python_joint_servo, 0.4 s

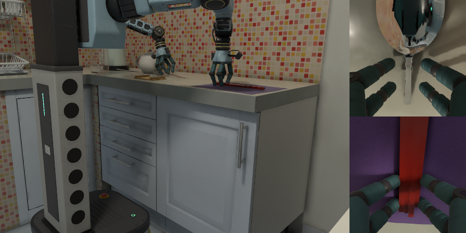R joints 108 65 -123 103 -87 72 33, 462 -330 649, 0 0 -100, -100 -5 0, 22, tips 19 -16 130, 19 23 131, -19 20 131, -19 -18 131. L joints 100 30 -121 69 -53 59 27, 578 134 663, 1 -35 -94, 100 2 0, 32, tips 19 24 131, 19 -24 131, -19 -24 131, -19 24 131. Torso joints 634. Base. Camera -567 -1089 784, 69 69 -22, 71 -70 1
right.servo_j([1.878, 1.130, -2.145, 1.799, -1.513, 1.254, 0.569])
right.gripper.move(0.022)
right.move_thumb(0.019, -0.016, 0.130)
right.move_index(0.019, 0.023, 0.131)
right.move_middle(-0.019, 0.020, 0.131)
right.move_ring(-0.019, -0.018, 0.131)
left.servo_j([1.750, 0.515, -2.105, 1.207, -0.917, 1.033, 0.469])
left.gripper.move(0.032)
left.move_thumb(0.019, 0.024, 0.131)
left.move_index(0.019, -0.024, 0.131)
left.move_middle(-0.019, -0.024, 0.131)
left.move_ring(-0.019, 0.024, 0.131)
torso.move(0.634)
base.move(0.000, 0.000, 0.000)

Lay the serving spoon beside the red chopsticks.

right.servo_j([1.879, 1.130, -2.146, 1.798, -1.513, 1.254, 0.569])
right.gripper.move(0.007)
right.move_thumb(0.019, -0.003, 0.125)
right.move_index(0.019, 0.003, 0.124)
right.move_middle(-0.019, 0.000, 0.123)
right.move_ring(-0.019, 0.001, 0.123)
left.servo_j([1.733, 0.512, -2.107, 1.198, -0.920, 1.022, 0.462])
left.move_thumb(0.019, 0.024, 0.130)
